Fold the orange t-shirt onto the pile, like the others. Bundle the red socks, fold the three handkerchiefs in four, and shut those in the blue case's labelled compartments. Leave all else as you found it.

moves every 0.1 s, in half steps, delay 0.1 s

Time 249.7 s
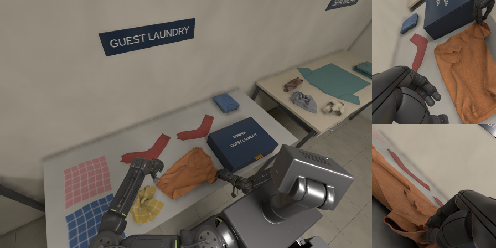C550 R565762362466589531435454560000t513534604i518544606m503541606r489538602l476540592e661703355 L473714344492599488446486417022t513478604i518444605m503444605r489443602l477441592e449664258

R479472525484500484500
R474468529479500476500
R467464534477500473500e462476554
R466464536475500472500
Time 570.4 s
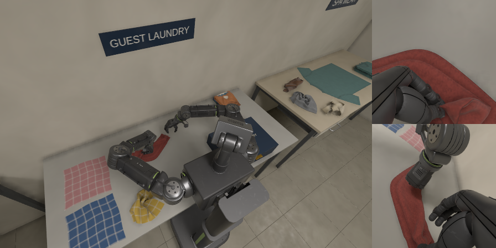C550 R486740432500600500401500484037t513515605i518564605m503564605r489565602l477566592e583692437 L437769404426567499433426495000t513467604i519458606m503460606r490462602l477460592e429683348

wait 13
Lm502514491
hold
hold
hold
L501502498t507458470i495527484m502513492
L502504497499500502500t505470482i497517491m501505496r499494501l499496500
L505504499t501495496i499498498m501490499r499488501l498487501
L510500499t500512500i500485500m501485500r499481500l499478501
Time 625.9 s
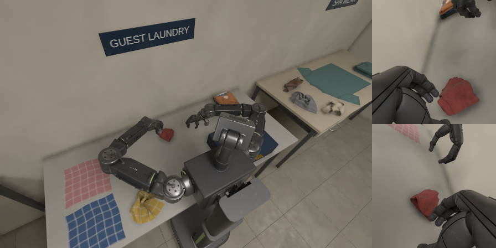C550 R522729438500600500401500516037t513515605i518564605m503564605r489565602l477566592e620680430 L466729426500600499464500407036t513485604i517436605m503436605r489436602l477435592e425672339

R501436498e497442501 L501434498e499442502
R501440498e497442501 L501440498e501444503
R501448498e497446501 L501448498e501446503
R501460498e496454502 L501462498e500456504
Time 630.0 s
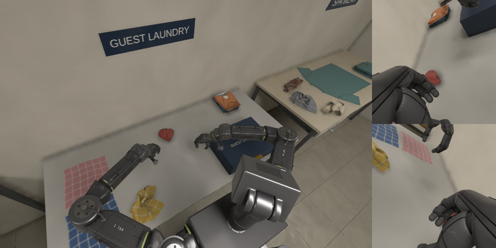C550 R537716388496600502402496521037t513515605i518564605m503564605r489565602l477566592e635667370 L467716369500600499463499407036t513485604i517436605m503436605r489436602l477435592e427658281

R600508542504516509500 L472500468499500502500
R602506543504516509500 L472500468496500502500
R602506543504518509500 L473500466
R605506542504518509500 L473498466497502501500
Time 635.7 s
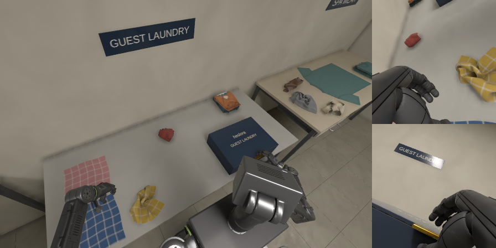C550 R636748390427553544472419552037t513515605i518564605m503564605r489565602l477566592e649714300 L417719313493599484457483412036t513485604i517436605m503436605r489436602l477435592e427663230

hold
Rt500505500i500495500m500495500r500495500l500496500
hold
Rt500505500m500495500r500495500l500496500
Rt500505500i500495500m500495500r500495500l500495500
Ri500495500m500495500r500495500l500495500
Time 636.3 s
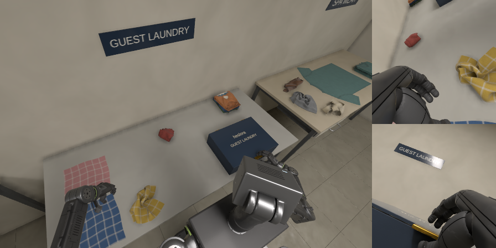C550 R636748390428553544472419552028t513519605i518559605m503560605r489560602l477562592e649714300 L417719313493599484457483412036t513485604i517436605m503436605r489436602l477435592e427663230

Rt499504500m500495500r500495500l500495500
Rt499505500i500495500m500495500r500495500l500495500
Ri500495500m500495500r500495500l500494500
Rt500505500i500495500m500495500r500497500l500494500
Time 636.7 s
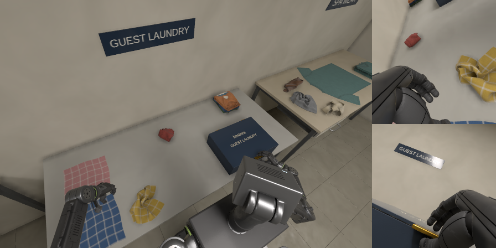C550 R636748390428553544472419552018t513523605i517554605m503554605r489554602l476557592e649714300 L417719313493599484457483412036t513485604i517436605m503436605r489436602l477435592e427663230

Rt500505500i500495500r500500499l501494500
Rt500501500i500495500m500500499l501494500
Ri500495500l500494500
Ri500494500l500499500
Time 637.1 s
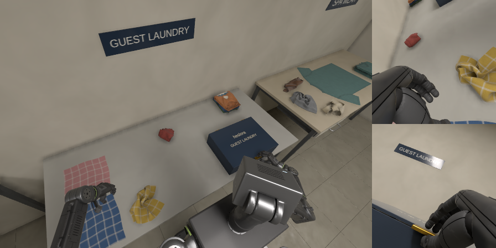C550 R636748390428553544472419552011t512527605i518548605m503552606r489554602l477550592e649714300 L417719313493599485457483411036t513485604i517436605m503436605r489436602l477435592e427663230

Rt501504499i500498500m500499500l500498499
Rt501509498i500498499m500498500l500497499
Rt501514496i500496497m500497499
Rt501513496i500495497m500497499l500498499
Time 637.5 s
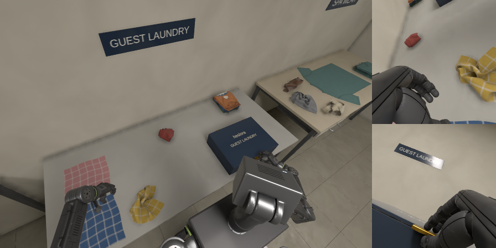C550 R636748390428553544472419552009t512527605i518546606m503551605r489554602l477549592e649714300 L417719313493599485457483411036t513485604i517436605m503436605r489436602l477435592e427663230

Rm500496499l500497499
hold
hold
R500490500498500499500
R499476502495502497500
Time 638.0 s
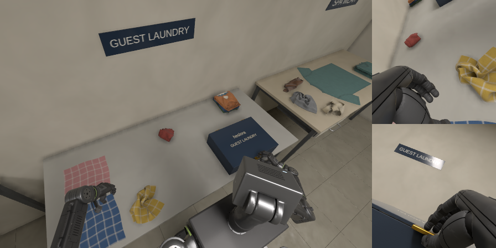C550 R636748390428553544472419552008t512528605i518545605m503551605r489554602l477549592e649714300 L417719313493599485457483411036t513485604i517436605m503436605r489436602l477435592e427663230

R498456503493502496500
R497440505492504493500e529460473
R495432509492504493500
R494430510491504492500
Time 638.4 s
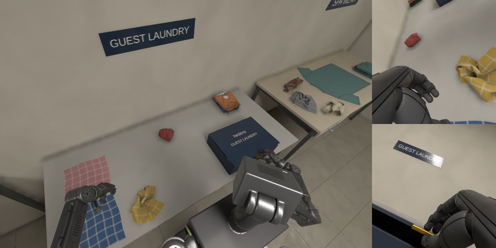C550 R635740391430557543470422555007t512528605i518544604m503550605r489554602l477548592e651711296 L417719313493599485457483412036t513485604i517436605m503436605r489436602l477435592e427663230

R492430514491504492500t501509498i499499500l500499500
R491430516491504492500t502510498i499498500
R490432517492504493500t501509498
R487434518492504493500t501510497i500496498
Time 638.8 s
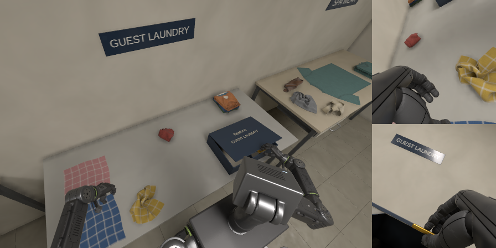C550 R634728393434563541468427560006t512529605i518545605m503549605r489554602l477547592e657703293 L417719313493599485457483412036t513485604i517436605m503436605r489436602l477435592e427663230

R485434521493504492500t501510497i500495498
R484436523492504491500t502511497
R485436526492502491500m500498499
R484438528492502491500e521456519
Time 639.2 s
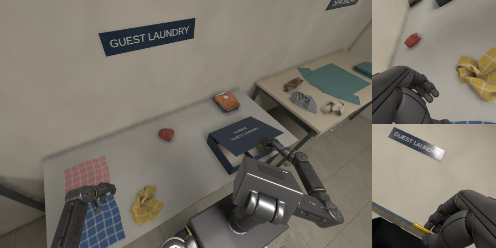C550 R632717396439568540466432565005t512530604i518545605m503549605r489554602l477546592e661694293 L417719313493599485457483412036t513485604i517436605m503436605r489436602l477435592e427663230

R482438531493504492500
R479440532493504492500
R478442534493504492500e517454531
R478446534492504491500e514458536
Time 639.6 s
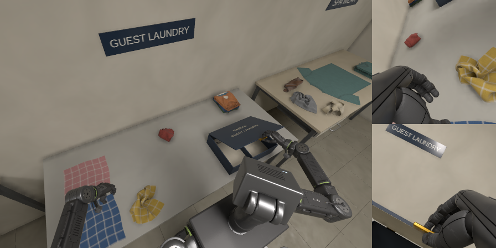C550 R630706401443573537463437568004t513530604i518545605m503548604r489554602l477546592e665686297 L417719313493599485457483411036t513485604i517436605m503436605r489436602l477435592e427663230

R482454531
R485464526496502495500
R491478516
hold
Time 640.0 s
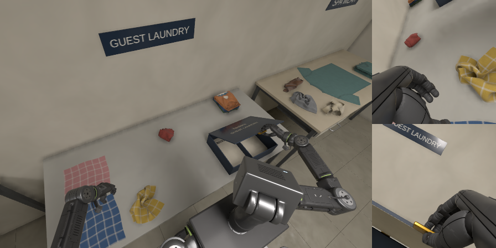C550 R627698407447577535462441571003t513531604i518545605m503548604r489554602l477546592e668678303 L417719313493599485457483411036t513485604i517436605m503436605r489436602l477435592e427663230

hold
Rt501509497i499494498
hold
R497500501498500499500
R496494507498500496500
R491484516496502495500
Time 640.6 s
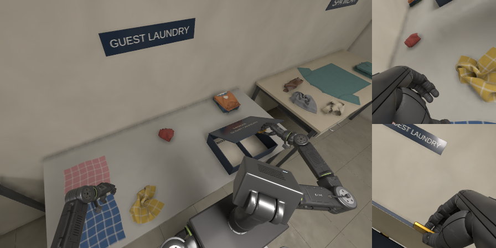C550 R626697407448578535462442572003t512531604i517545605m503548604r489554602l477546592e668677304 L417719313493599485457483411036t513485604i517436605m503436605r489436602l477435592e427663230

R484470528495502493500
R478460538493502492500
R474454545493502492500
R473456547492504491500
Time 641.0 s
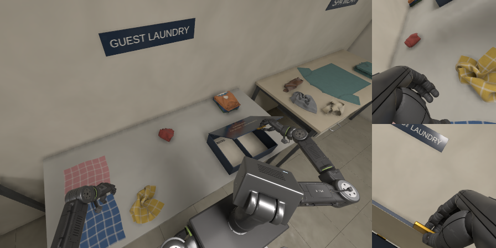C550 R623691413451581532460446574003t512531604i517545605m503547604r489554602l477546592e669670310 L417719313493599485457483411036t513485604i517436605m503436605r489436602l477435592e427663230

R472458548492504491500
R471460550493504489500
R469462554493504489500
R469464554493504489500
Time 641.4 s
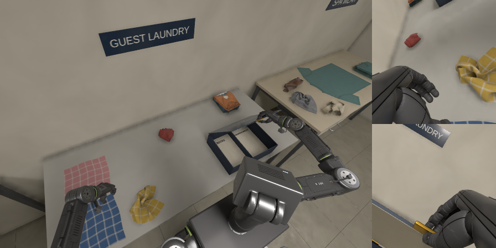C550 R619684420456585529459452577003t512531604i517545605m503547604r489554602l477546592e668664318 L417719313493599485457483411036t513485604i517436605m503436605r489436602l477435592e427663230

R468466555492502491500
R468468555493502492500t501508497m500501500
R467472557493502489500
R467474557493504489500
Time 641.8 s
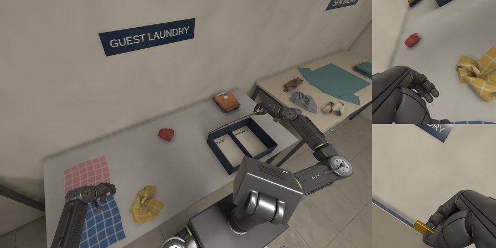C550 R614678429461589525457458580003t512531604i517545605m503548604r489554602l477546592e665660329 L417719313493599485457483412036t513485604i517436605m503436605r489436602l477435592e427663230

R466478559493504489500
R466480559493504489500
R466484559493502489500
R466486559493502489500
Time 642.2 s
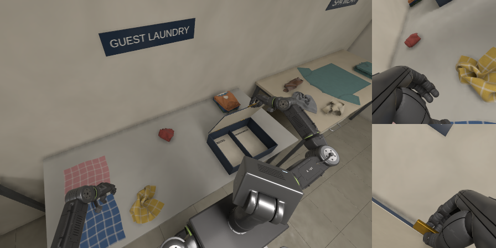C550 R608673441468592521456466583003t512532604i517546605m503548604r489554602l477546592e658660346 L417719313493599485457483411036t513485604i517436605m503436605r489436602l477435592e427663230

R467490562493502489500
R467492562493502489500
R465494561493502489500 L499500497
R465496561493502489500t501506498i500492497l501499500
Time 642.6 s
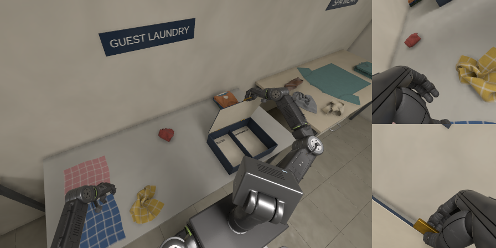C550 R603671450473595517454472584003t512532603i517546606m503548604r489554602l477547592e650661356 L417719313493599484457483411036t513485604i517436605m503436605r489436602l477435592e427663230

R465500561494502487500
R465502561494502487500
R465506561494502487500
R466508559493502489500
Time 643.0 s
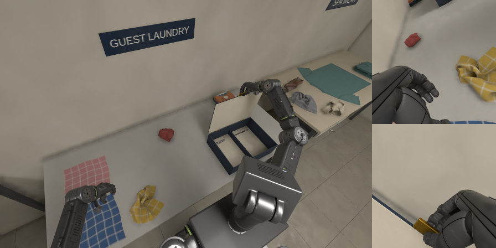C550 R597671461479597513453479586003t512532603i518546606m503548604r489554602l477547592e637660368 L417719313493599484457483412036t513485604i517436605m503436605r489436602l477435592e427663230

R472508548494502490500
R479508536496502491500t500505499l502497499
R489506519
hold
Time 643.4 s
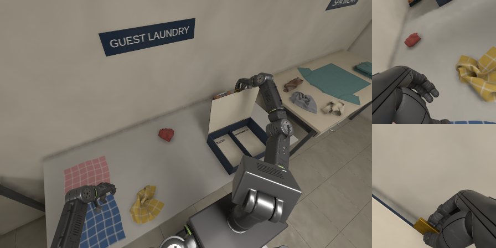C550 R592672470484598509453484587003t512532604i518546606m503548604r489554602l476548592e620655377 L417719313493599484457483412036t513485604i517436605m503436605r489436602l477435592e427663229

R501504498
hold
hold
R500502500t501504499i499494498l502498499
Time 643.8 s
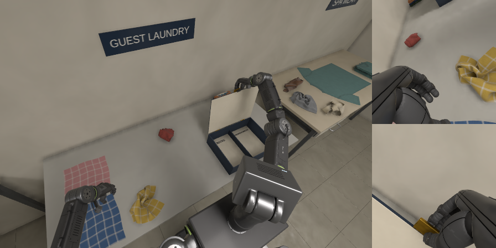C550 R592672471485598509453484587003t512531604i518546605m503548604r489554602l476548592e620655377 L417719313493599485457483411036t513485604i517436605m503436605r489436602l477435592e427663229

Rt500501500i500498499l501499500
R499500502t500499500i500501500l500501500
R500496500t500499500i500501500m500502500r500502500l500501500
R501492498t500498500i500502500m500503500r500503500l500502500
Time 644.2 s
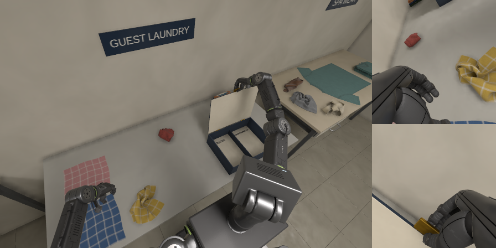C550 R592672471485598509453485587005t512530604i518547606m503548604r489554602l475549593e619655377 L417719313493599484457483412036t513485604i517436605m503436605r489436602l477435592e427663229

R502490497t500498500i500502500m500504500r500504500l500502500
Rt500494500i500507500m500506501r500506500l501507500
Rt501488501i500513500m500511501r500511500l501513499
Rt501487501i500514500m500512501r500511500l501512500
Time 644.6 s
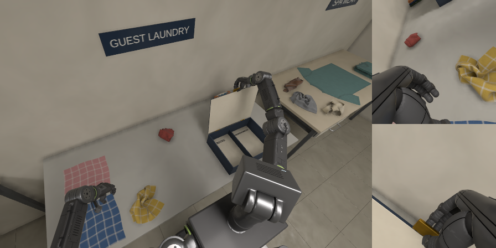C550 R592671471485598509453485587018t512524604i518554606m503555605r489561602l476555593e618654378 L417719313493599484457483411036t513485604i517436605m503436605r489436602l477435592e427663229

Rt501490500m500508500r500507500l500509500
Rm500504500r500501500l501506500
Rr500497500
Rl501502499
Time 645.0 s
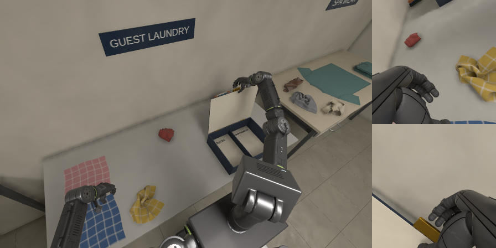C550 R592671471485598509453485587036t513515604i518564606m503564605r489567602l477566592e618654378 L417719313493599484457483412036t513485604i517436605m503436605r489436602l477435592e427663229

R503498495
hold
hold
hold
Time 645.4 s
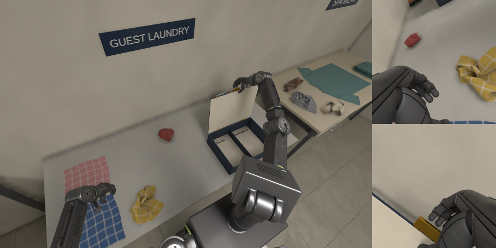C550 R592671471485598509453485587037t513515604i518564606m503564605r489565602l477566592e618654378 L417719313493599484457483412036t513485604i517436605m503436605r489436602l477435592e427663229

R500500496
hold
hold
R502490497505500503500
R503480495515500506500e532506489
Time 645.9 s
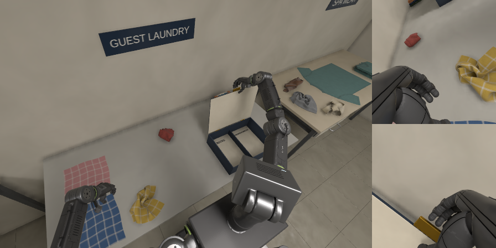C550 R592670471485598510453484587037t513515604i518564606m503564605r489565602l477566592e619654377 L417719313493599484457483412036t513485604i517436605m503436605r489436602l477435592e427663229

R504466493524500510500e551510479
R505458484531498514500
R510456450529488510500
R510462415524480502500
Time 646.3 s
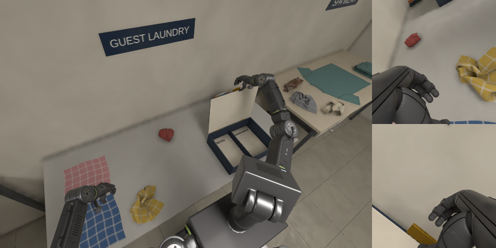C550 R592665470480595523454470583037t513515604i518564606m503564605r489565602l477566592e627656374 L417719313493599484457483412036t513485604i517436605m503436605r489436602l477435592e427663229

R497480394513474494500
R474500393505472491500
R450524399496470491500
R431536407492470491500
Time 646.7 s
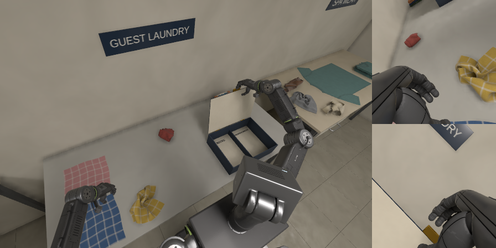C550 R590662453479593529442464573037t513515604i518564606m503564605r489565602l477566592e642659364 L417719313493599485457483411036t513485604i517436605m503436605r489436602l477435592e427663229

R423544409490470490500
R420546410490470490500
R421544408489470491500
R423544409489470491500
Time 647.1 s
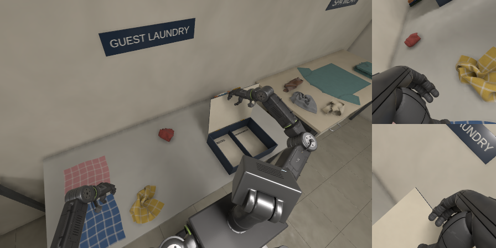C550 R577670438481596521428472563037t513515604i518564606m503564605r489565602l477566592e646661361 L417719313493599484457483412036t513485604i517436605m503436605r489436602l477435592e427663230

R423544409490470490500e493502505
R422546411490470490500e488502509
R420546410490470490500e484504516
R420546410490470490500e481508521
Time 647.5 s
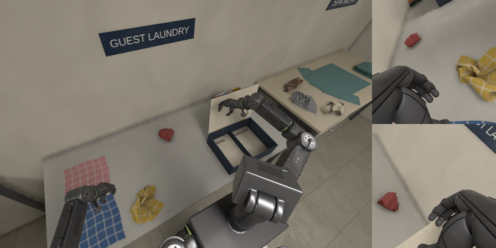C550 R563678422484598512416480551037t513515604i518564606m503564605r489565602l477566592e646661361 L417719313493599484457483412036t513485604i517436605m503436605r489436602l477435592e427662230

R420548410493472489500e474510524
R421548413494476490500e468508528
R419548416495478488500e458508533
R419548416495480488500
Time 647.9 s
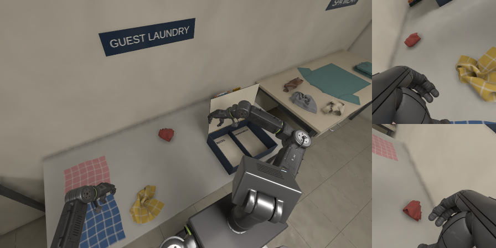C550 R547688405490599506407489536037t513515604i518564606m503564605r489565602l477566592e640663366 L417719313493599484457483411036t513485604i517436605m503436605r489436602l477435592e427663229

R418550418497480489500
R417552415497480489500
R417552415498482487500
R419552416498482487500
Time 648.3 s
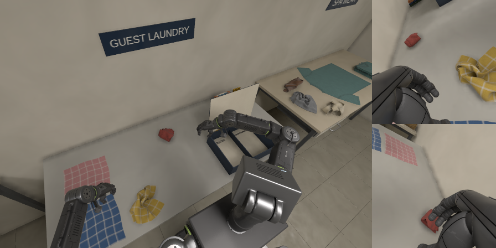C550 R534696393496600503404495526037t513515604i518564606m503564605r489565602l477566592e632665371 L417719313493599484457483412036t513485604i517436605m503436605r489436602l477435592e427663230

R418552418500482488500e413514538
R419550416499480490500
R419550416497480489500
R419550416497482489500
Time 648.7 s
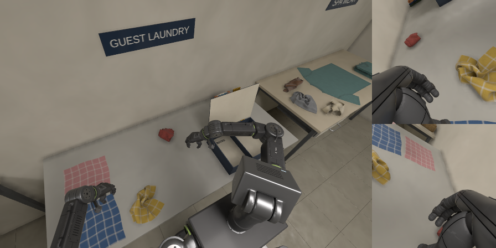C550 R519705378504600502401503515037t513515604i518564606m503564605r489565602l477566592e618668378 L417719313493599484457483412036t513485604i517436605m503436605r489436602l477435592e427663229

R421552417497482489500
R421550417500482488500
R421550417500482488500
R419552416499482490500e381520494
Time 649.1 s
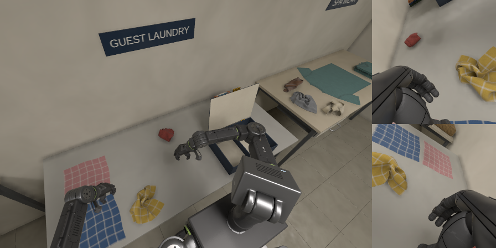C550 R505714364511599502401511504037t513515604i518564606m503564605r489565602l477566592e598672382 L417719313493599484457483412036t513485604i517436605m503436605r489436602l477435592e427663229

R419552416499482490500
R422550420499482490500
R435542432498484492500
R451530449499488495500
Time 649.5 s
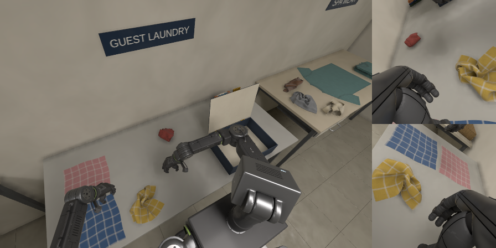C550 R489725348519598503402519492037t513515604i518564606m503564605r489565602l477566592e573677379 L417720313493599484457483412036t513485604i517436605m503436605r489436602l477435592e427663229

R474518469
hold
hold
R503498499
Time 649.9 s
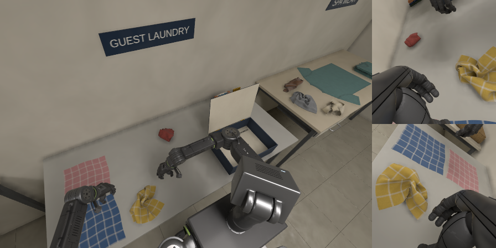C550 R485727345521598503403521489037t513515604i518564606m503564605r489565602l477566592e568678377 L417720313493599484457483411036t513485604i517436605m503436605r489436602l477435592e427663229

R503498499500500500500
R502500497500498500500t500502500i499497499m500497500r500498500l500497500 L503500502500502500500t500498500i500502500m500503500r500502500l500502500
R502510485500494504500t500505500i499495499m500499500r500497500 L515510513503506499500t500495499m500502499
R501524470498490508500t501518496i499489498m500495499 L531522530504512498500t501482497i500509499m500505499
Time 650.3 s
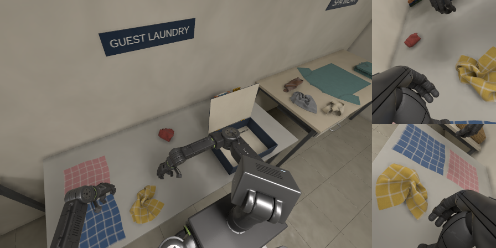C550 R485727344520598503403521488035t513515604i518563605m503563605r489564602l477565592e567678377 L417720313493599485456483412034t513484604i517437605m503438605r489437602l477435592e427663230

R502536457497484512500t500504500i500498500m500499500 L547536543506520494500t500497500i500501500m500501500
R502544448497480517500t500497501i500502501 L555544553508528491500t501487497i500507499m500504499
R504550442498476520500 L560550560510530490500t499509502i500497501m500499501
R501554438497474521500t500495501 L562552564510532490500
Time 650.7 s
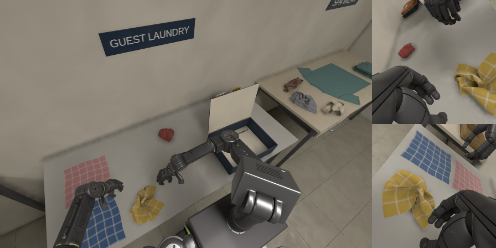C550 R484735336511599504403511477029t513519604i517560606m503561605r489562602l477563592e568685375 L426727323496599490442489419018t513472603i517443605m503441605r489438602l477436592e424664239

R501556438497474521500 L567554564510532490500t499510502e487516583
R498556439497474521500 L568558562510532490500m500499500e491520583
R494558446496480519500 L569560556509526492500e495522576
R490560453496484514500e491540476 L571564548508520493500
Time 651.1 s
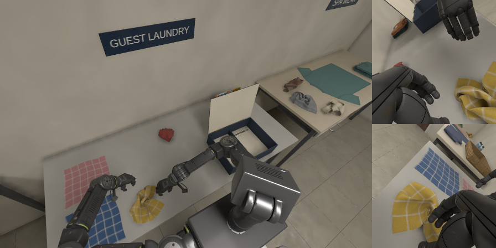C550 R483744326500600503407501463031t513518605i517561606m503561605r489562602l477563592e569692373 L436736333500600495429496430030t512482605i517440606m503439606r489438602l477436592e423666249

R484562463 L573568538
R478560471500496504500 L575572530
R475560476 L573572522
R474556480 L571570518
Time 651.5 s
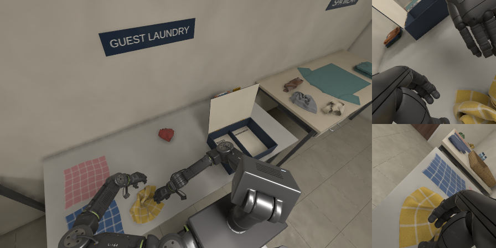C550 R479756319495600502409496458031t513518605i517561606m503561605r489562602l477563592e565700367 L450751340502600497424500435030t512482605i517439606m503439605r489438602l477436592e424672263

R477552484 L563562516
R482542487 L555552513
R489526491 L535532507
hold
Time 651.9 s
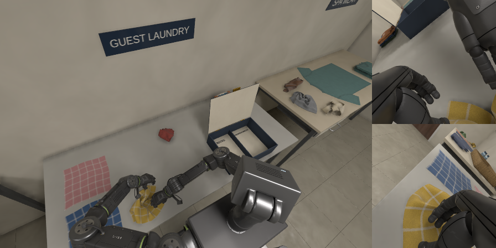C550 R475764317495600502409496458031t513518605i517561606m503561605r489562602l477563592e562704363 L459760342502600497424500435030t512482605i517439606m503439605r489438602l477436592e425676268

hold
L503498499
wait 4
R503498502 L504496500
hold
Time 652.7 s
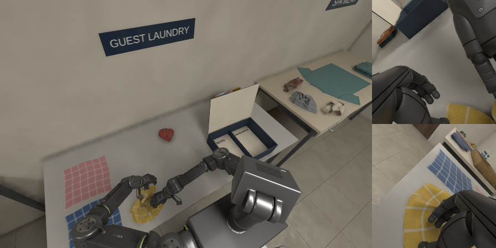C550 R475765317494600502409496458031t513518605i517561606m503561605r489562602l477563592e562705362 L460761343502600498425500434030t512482605i517439606m503439605r489438602l477436592e425678269

hold
R503500499
hold
hold
R501504498501500498500 L514512508501500498500
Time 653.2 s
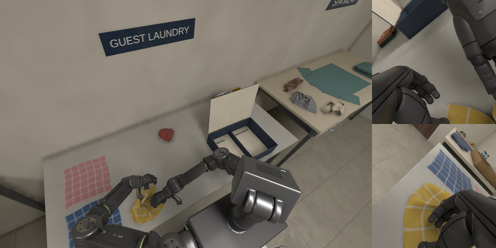C550 R475765318494600502409496458031t513518605i517561606m503561605r489562602l477563592e562705362 L460761343502600498425500434030t512482605i517439606m503439605r489438602l477436592e425677270

R501510498502500497500 L523524516502500497500
R501518498 L527538518
R501524498 L519542511e512526528
R503528499 L508544502
